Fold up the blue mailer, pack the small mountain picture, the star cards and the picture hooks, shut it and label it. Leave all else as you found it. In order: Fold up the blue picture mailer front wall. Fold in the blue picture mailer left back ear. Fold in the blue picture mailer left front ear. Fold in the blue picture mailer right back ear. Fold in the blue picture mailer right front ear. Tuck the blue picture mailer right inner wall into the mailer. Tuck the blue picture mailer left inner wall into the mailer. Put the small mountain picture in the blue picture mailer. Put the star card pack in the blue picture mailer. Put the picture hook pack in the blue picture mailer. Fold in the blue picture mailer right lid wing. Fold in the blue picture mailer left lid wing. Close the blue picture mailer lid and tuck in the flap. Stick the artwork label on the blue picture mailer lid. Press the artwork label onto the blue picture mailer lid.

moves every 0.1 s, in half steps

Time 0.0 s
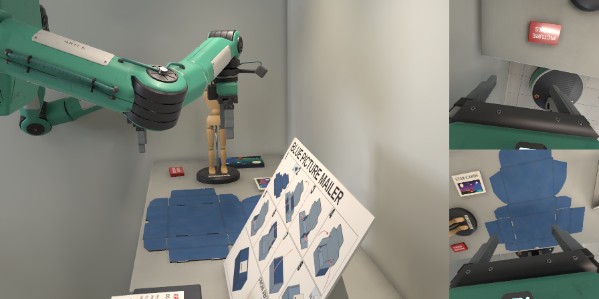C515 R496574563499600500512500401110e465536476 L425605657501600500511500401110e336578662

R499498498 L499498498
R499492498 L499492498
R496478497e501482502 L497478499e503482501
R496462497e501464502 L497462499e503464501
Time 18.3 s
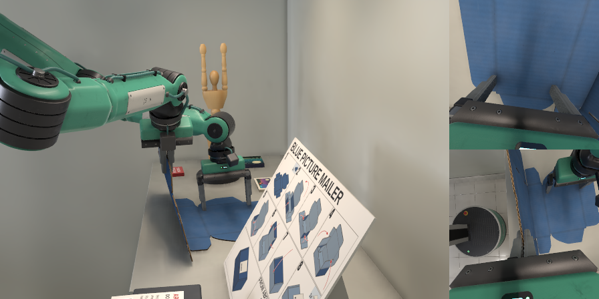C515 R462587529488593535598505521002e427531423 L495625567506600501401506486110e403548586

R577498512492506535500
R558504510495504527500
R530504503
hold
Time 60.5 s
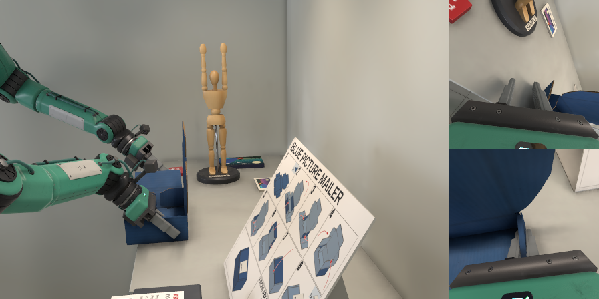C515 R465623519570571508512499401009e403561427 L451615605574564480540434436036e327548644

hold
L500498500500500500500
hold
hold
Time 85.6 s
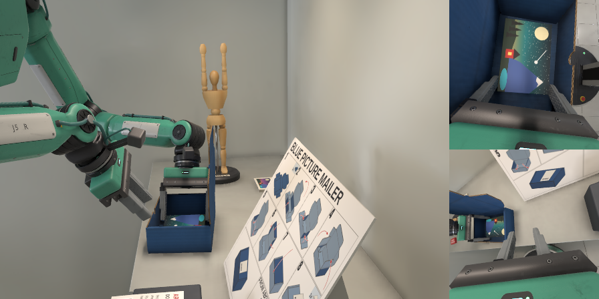C515 R459588469546579540509540409036e393527365 L470624542497588453400500506101e390573615

hold
hold
L498500501500500500510
L498500501500500500504
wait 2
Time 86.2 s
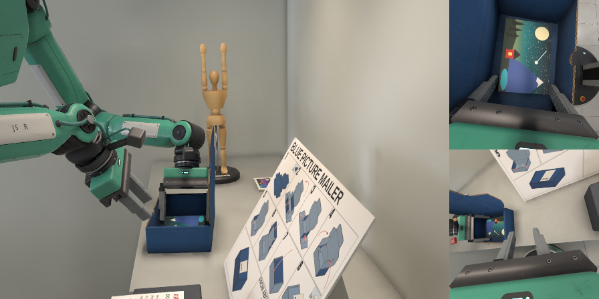C515 R459588469546579540509540409036e393527365 L470624542497588453400500506105e390573615

L500480500
L500446500e510496502
L500422500e514494507
L496416497e516490510
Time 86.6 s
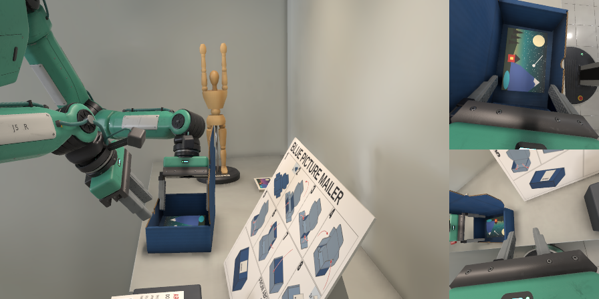C515 R459588469546579540509540409036e393528365 L470615542497588453400500506105e391572616

L483416506502500499500e510488515
L462416518506498499500
L454430544521494497500
L459452577537490494500
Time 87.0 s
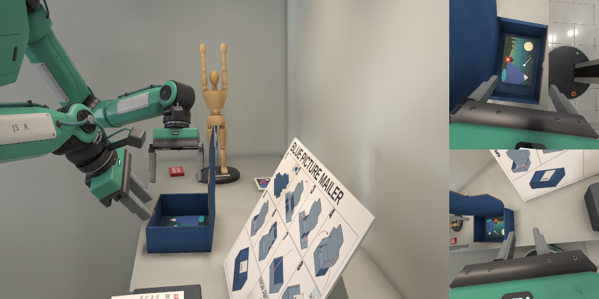C515 R459588469546579540509540409036e393527365 L464598546499592460400501504105e391569622

L468468601549486492500
L478476612555484489500e500468551
L499482614553484490500e510468540
L522490607547486496500
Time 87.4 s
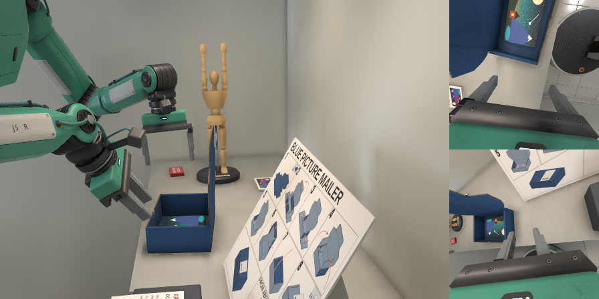C515 R459588469546579540509540409036e393528365 L460592569509600496401509495105e390562633

L551498593537490498500
L574508571525494501500
L588514554512496503500
L592518540506498504500
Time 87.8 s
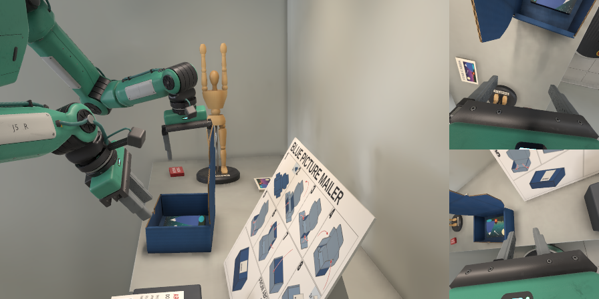C515 R459588469546579539508540409036e393527365 L474594585508598516401509491105e400557635

L593518533502500504500
L594518530500500504500
L596520530500500504500
L595522528502500504500
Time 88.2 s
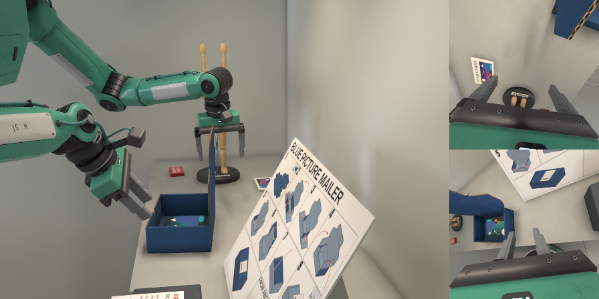C515 R459588469546579539509540409036e393527365 L495598592503598517401505490105e412554629

L595520528502500504500
L596520530500500504500
L596520530500500504500
L595520528
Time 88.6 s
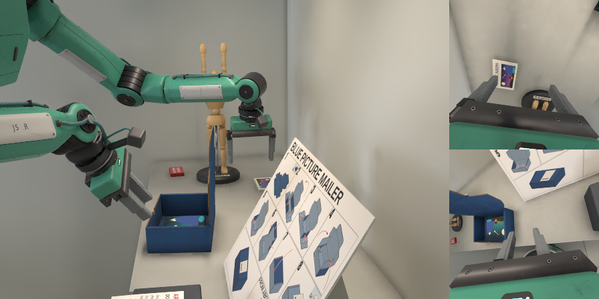C515 R459588469546579539508540409036e393527365 L516603599499598518401501490105e428548619

L572514521501500502500
L534506511
hold
hold
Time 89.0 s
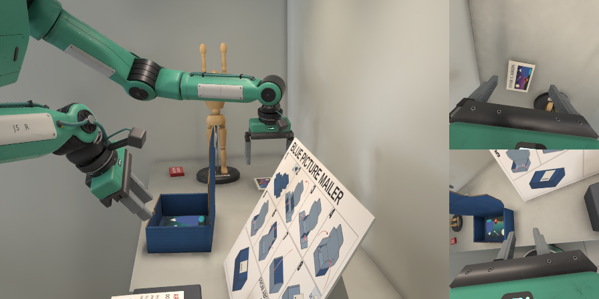C515 R459588469546579540508540409036e393527365 L525605602497598518401499489105e436543613

hold
hold
L507526523500502500497
L512550543499502498497
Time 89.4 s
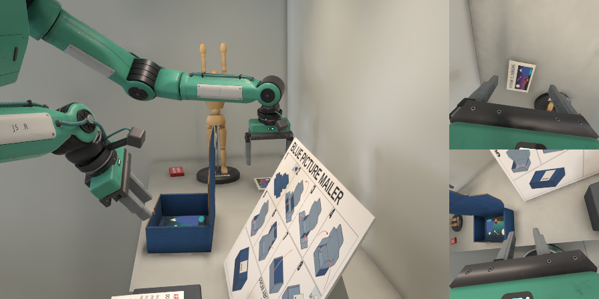C515 R459588469546579540509540409036e393527365 L526607604498598518400500490102e436543612

L509562547
L504562536
L500558522
L497550512
